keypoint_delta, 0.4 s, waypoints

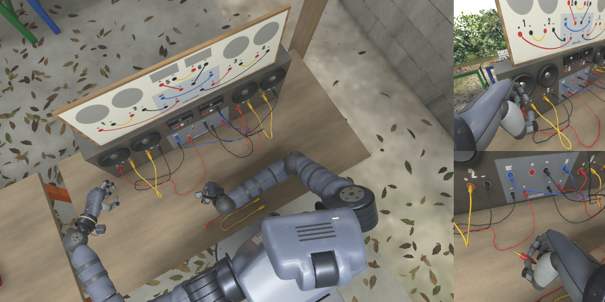R -108 1245 165, -50 84 -21, 12 31 94, 1, tips 18 34 108, 19 55 108, 7 44 63, -10 42 57, -22 41 52. L -422 1068 156, 44 81 40, 26 31 -91, 12, tips 17 -28 106, 17 -66 108, 7 -44 74, -10 -40 66, -21 -39 60. Base. Camera 1355, 0 96 29, 100 0 0

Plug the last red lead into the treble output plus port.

R517486580461473514471479497t503528479i505477482m500500500r501500500l500501499 L500500500499500504501503496t500500500i500500500m500500500r500500500l501500500 B500500500
